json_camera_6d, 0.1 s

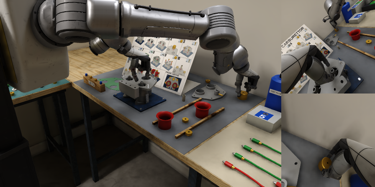R 484 -5 1122, 1 89 45, 91 -20 37, 22, tips 14 23 134, 17 75 135, 7 47 78, -11 44 69. L 4 -71 1055, 4 88 47, -89 24 -38, 16, tips 15 -27 134, 16 -72 136, 7 -47 75, -11 -45 67. Base. Camera 537, -2 -89 -45
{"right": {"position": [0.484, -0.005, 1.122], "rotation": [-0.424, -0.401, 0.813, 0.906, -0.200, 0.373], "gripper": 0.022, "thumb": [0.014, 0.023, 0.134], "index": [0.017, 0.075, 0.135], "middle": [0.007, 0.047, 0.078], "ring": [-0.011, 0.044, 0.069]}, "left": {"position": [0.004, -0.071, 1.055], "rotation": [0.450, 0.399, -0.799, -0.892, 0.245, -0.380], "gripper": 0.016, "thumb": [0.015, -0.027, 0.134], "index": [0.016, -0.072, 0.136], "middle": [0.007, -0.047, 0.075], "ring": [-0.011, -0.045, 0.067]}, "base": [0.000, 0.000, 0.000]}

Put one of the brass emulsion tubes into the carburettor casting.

{"right": {"position": [0.484, -0.005, 1.122], "rotation": [-0.424, -0.400, 0.813, 0.906, -0.201, 0.373], "gripper": 0.007, "thumb": [0.015, 0.038, 0.131], "index": [0.018, 0.060, 0.132], "middle": [0.007, 0.047, 0.075], "ring": [-0.011, 0.044, 0.066]}, "left": {"position": [-0.017, -0.096, 1.060], "rotation": [0.321, 0.425, -0.846, -0.946, 0.187, -0.265], "gripper": 0.014, "thumb": [0.015, -0.029, 0.135], "index": [0.016, -0.072, 0.136], "middle": [0.007, -0.047, 0.077], "ring": [-0.011, -0.043, 0.071]}, "base": [0.000, 0.000, 0.000]}
